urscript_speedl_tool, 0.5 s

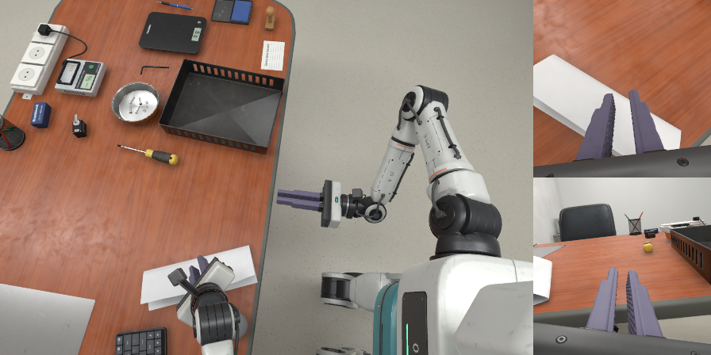R 48 887 275, -99 1 14, 14 26 96, 13. L -160 823 80, -30 84 45, 61 -19 77, 20. Camera 1683, 1 94 35, 100 -1 0

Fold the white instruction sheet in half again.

speedl(in_tool([-0.030, 0.036, -0.015, -0.47, 0.08, 1.29]), a=5) # right
rq_move(110) # right
speedl(in_tool([-0.106, 0.090, -0.014, 0.33, -0.25, -0.86]), a=5) # left
rq_move(216) # left
